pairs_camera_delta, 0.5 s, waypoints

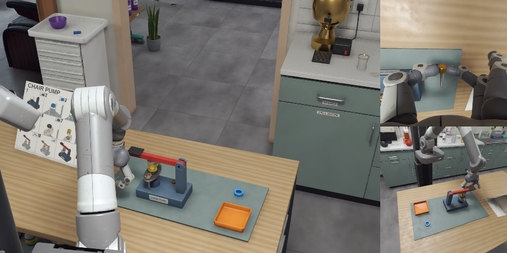R -287 211 1848, -13 85 51, -92 -29 25, 11, tips 0 -21 157, 30 102 174, 0 13 160, -30 102 174. Camera 1285, -1 -83 -55

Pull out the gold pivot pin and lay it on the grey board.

position x=-27 y=+56 z=+47 rotation rx=-1.0 ry=+1.1 rz=-1.7 grip=-11 thumb thumb_x=+0 thumb_y=+7 thumb_z=-4 index index_x=+0 index_y=-1 index_z=+1 middle middle_x=+0 middle_y=-12 middle_z=-6 ring ring_x=+0 ring_y=-1 ring_z=+1
